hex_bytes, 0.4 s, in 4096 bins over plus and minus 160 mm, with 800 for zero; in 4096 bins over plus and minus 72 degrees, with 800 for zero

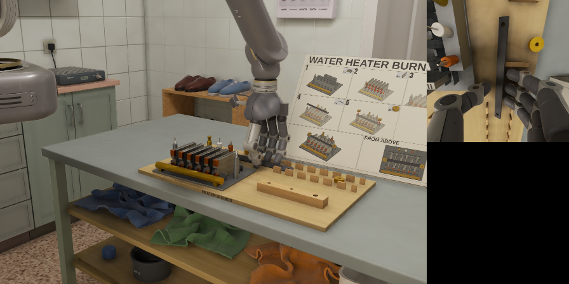R 131 354 1057, 1 100 0, 62 0 78, 27, tips 0 -26 175, 30 25 178, 0 24 178, -30 24 178. Base. Camera 389, 0 28 96, 100 -1 0

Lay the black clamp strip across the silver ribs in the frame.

800800800800800800E6780081A81C8007CD8118007CA80F8007CA80F800800800
